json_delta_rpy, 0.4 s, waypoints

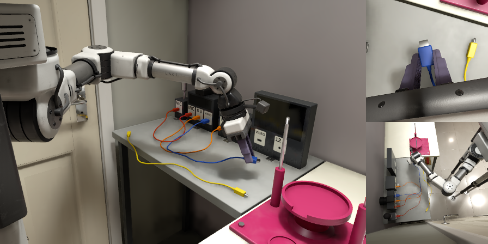R 706 -242 71, 11 -38 -92, -97 -25 -1, 20. Base. Camera 1 -508 443, 77 54 -35, 58 -82 2

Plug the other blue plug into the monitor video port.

{"arm": {"position": {"x": 64.9, "y": 34.1, "z": 8.8}, "rotation": {"roll": -0.4, "pitch": -0.1, "yaw": 30.1}, "grip": 0.00}, "base": {"forward": 0.1, "left": 0.0, "turn_left": 0.0}}
